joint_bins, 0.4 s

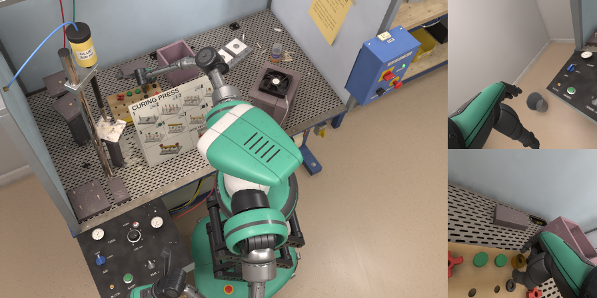R joints 78 89 -100 77 56 -66 107, 344 -714 36, 0 0 -100, -20 -98 0, 25, tips 15 19 124, 15 75 125, 7 44 74, -10 40 66, -22 39 59. L joints 12 55 18 137 56 -99 29, 410 314 254, 0 0 -100, -100 0 0, 96, tips 15 12 123, 21 -106 124, 4 -106 125, -13 -107 122, -28 -104 102. Torso joints 244. Base. Camera 279 691 1758, -12 -50 -86, -99 17 4

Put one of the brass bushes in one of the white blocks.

127 127 128 127 128 129 129 63 128 129 128 128 126 128 128 128 128 128 128 128 128 128 128 128 128 128 128 128 128 128 255 128 128 128 128 128 128 128 128 128 128 128 128 128 128 128 128 128 128 128
